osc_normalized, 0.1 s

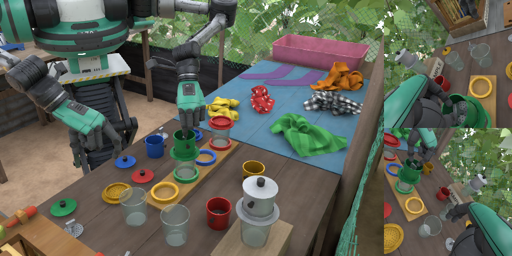R 562 -84 223, 0 0 -100, 51 86 0, 81, tips 15 -1 125, 24 95 126, 6 96 126, -10 40 66, -21 39 59. L 499 174 179, -1 0 -100, -94 34 1, 4, tips 15 -33 125, 15 -61 126, 7 -43 74, -10 -40 66, -21 -39 58. Base. Camera 1230 -140 649, -78 36 -51, 42 91 -1

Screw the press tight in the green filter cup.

[0.000, 0.000, 0.000, 0.000, 0.000, 0.000, -0.70, 0.000, 0.000, 0.000, 0.000, 0.000, 0.000, 0.000, 0.000, 0.000, 0.000, 0.000, 0.000, 0.000, 0.000, 0.000, 0.001, 0.002, 0.003, 0.003, 0.009, 0.320, 0.91, 0.000, 0.000, 0.000, 0.000, 0.000, 0.000, 0.000, 0.000, 0.000, 0.000, 0.000, 0.000, 0.000, 0.000, 0.000, 0.000, 0.000, 0.000]
